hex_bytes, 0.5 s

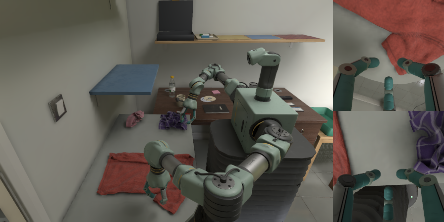R 107 654 1062, -31 91 -28, 67 42 61, 35, tips 0 -26 146, 22 13 146, -22 13 147. L -41 693 534, 0 100 0, 57 0 82, 40, tips 0 28 147, 24 -14 147, -24 -14 146. Base. Camera 1543, -1 48 88, 100 2 0

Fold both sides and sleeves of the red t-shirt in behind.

800800800800800800BFF80080080080080080080080080079A856952800800800B85800800800800800800800800800800800800
